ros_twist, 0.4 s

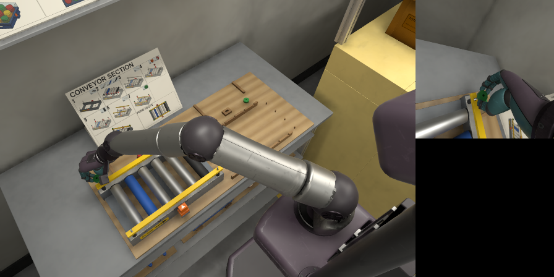R 630 442 168, 3 3 -100, 63 78 4, 19, tips 15 30 124, 24 65 125, 6 64 125, -10 43 56, -22 41 51. Base. Camera 8 420 1130, 44 -33 -83, -61 -79 -1

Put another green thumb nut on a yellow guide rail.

twist: {linear: {x: 0.001, y: 0.001, z: -0.033}, angular: {x: 0.01, y: 0.04, z: 0.00}}
gripper: {position: 0.005}
thumb: {thumb_x: 0.000, thumb_y: 0.000, thumb_z: 0.000}
index: {index_x: 0.000, index_y: 0.000, index_z: 0.000}
middle: {middle_x: 0.000, middle_y: 0.000, middle_z: 0.000}
ring: {ring_x: 0.000, ring_y: 0.000, ring_z: 0.000}
little: {little_x: 0.000, little_y: 0.000, little_z: 0.000}
cmd_vel: {linear: {x: 0.000, y: 0.000}, angular: {z: 0.000}}
